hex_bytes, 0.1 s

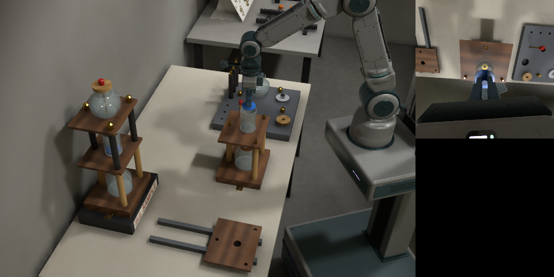R 124 1040 1440, 0 100 0, 12 0 99, 11. Base. Camera 1325, -1 64 77, 100 2 0

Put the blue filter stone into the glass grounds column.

7FB80381B800800800F0A800800800
